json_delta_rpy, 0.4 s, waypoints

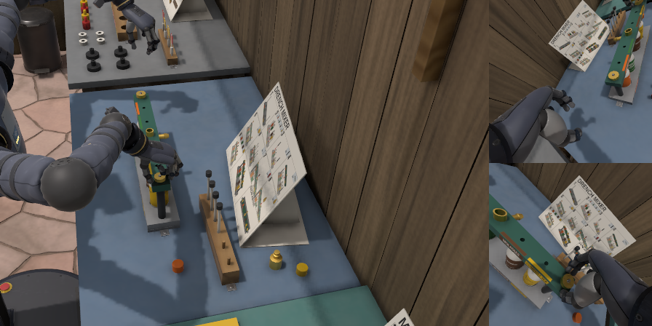R 464 -155 180, 0 0 -100, 98 18 0, 37, tips 15 21 124, 24 72 126, 6 72 125, -10 40 66, -21 39 60. L 507 405 252, 0 0 -100, -77 64 0, 43, tips 15 -18 124, 24 -76 125, 6 -76 125, -10 -40 66, -21 -39 59. Base. Camera 315 -1221 1129, 26 72 -64, 96 -29 5

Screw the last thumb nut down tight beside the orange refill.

{"right": {"position": {"x": -0.2, "y": -0.2, "z": 0.2}, "rotation": {"roll": 0.1, "pitch": 0.1, "yaw": -0.1}, "grip": 0.08, "thumb": {"thumb_x": 0.0, "thumb_y": 12.0, "thumb_z": 0.0}, "index": {"index_x": 0.0, "index_y": -12.0, "index_z": 0.0}, "middle": {"middle_x": 0.0, "middle_y": -10.5, "middle_z": -0.6}, "ring": {"ring_x": 0.0, "ring_y": 0.0, "ring_z": 0.1}, "little": {"little_x": 0.4, "little_y": 0.1, "little_z": 0.1}}, "left": {"position": {"x": -0.2, "y": -0.2, "z": 0.2}, "thumb": {"thumb_x": -0.2, "thumb_y": -0.1, "thumb_z": 0.0}, "index": {"index_x": 0.0, "index_y": -0.1, "index_z": 0.0}, "middle": {"middle_x": 0.0, "middle_y": -0.1, "middle_z": 0.0}, "ring": {"ring_x": 0.0, "ring_y": -0.1, "ring_z": -0.5}, "little": {"little_x": -0.6, "little_y": 0.1, "little_z": -0.1}}, "base": {"forward": 0.1, "left": 0.0, "turn_left": 0.0}}
